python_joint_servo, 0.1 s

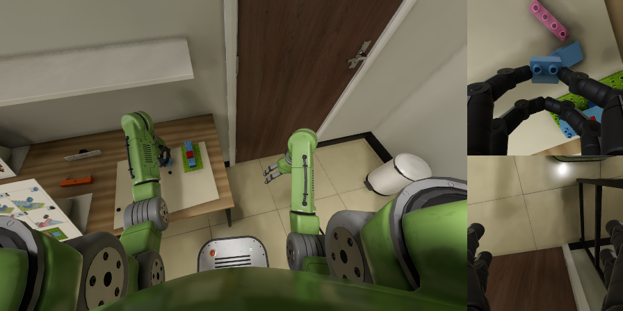R joints 9 -36 65 84 59 -147 -40, 387 -246 102, 0 0 -100, 0 100 0, 126, tips 18 -74 147, 18 74 147, -18 74 147, -18 -74 147. L joints 11 -3 51 60 127 138 -83, 516 286 94, 0 1 -100, 94 -33 0, 24, tips 18 20 145, 18 -20 146, -18 -5 141, -18 5 141. Torso joints 712. Base. Camera 100 -6 784, 52 -5 -86, -9 -100 0
right.servo_j([0.157, -0.626, 1.127, 1.458, 1.035, -2.565, -0.692])
right.gripper.move(0.126)
right.move_thumb(0.018, -0.074, 0.147)
right.move_index(0.018, 0.074, 0.147)
right.move_middle(-0.018, 0.074, 0.147)
right.move_ring(-0.018, -0.074, 0.147)
left.servo_j([0.195, -0.047, 0.892, 1.041, 2.213, 2.412, -1.450])
left.gripper.move(0.024)
left.move_thumb(0.018, 0.020, 0.145)
left.move_index(0.018, -0.020, 0.146)
left.move_middle(-0.018, -0.005, 0.141)
left.move_ring(-0.018, 0.005, 0.141)
torso.move(0.712)
base.move(0.000, 0.000, 0.000)

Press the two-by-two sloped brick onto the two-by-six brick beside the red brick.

left.servo_j([0.135, -0.124, 1.003, 1.011, 2.216, 2.420, -1.821])
left.gripper.move(0.009)
left.move_thumb(0.018, -0.012, 0.129)
left.move_index(0.018, 0.026, 0.118)
left.move_middle(-0.018, 0.023, 0.122)
left.move_ring(-0.018, -0.023, 0.123)
